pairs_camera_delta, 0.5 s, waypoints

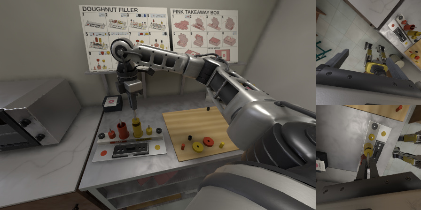R -102 3 438, 1 81 59, 60 47 -65, 9. L -335 4 29, 0 81 59, 79 -36 49, 110. Base. Head -38 36. Camera 489, 0 -81 -59

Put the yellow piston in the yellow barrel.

R: position x=+0 y=+26 z=+19 rotation rx=+0.0 ry=-0.2 rz=+0.1 grip=-9 | L: position x=+0 y=+0 z=+0 | base forward=+0 left=+0 turn_left=+0.0 | head pan=+0.1 tilt=-0.1
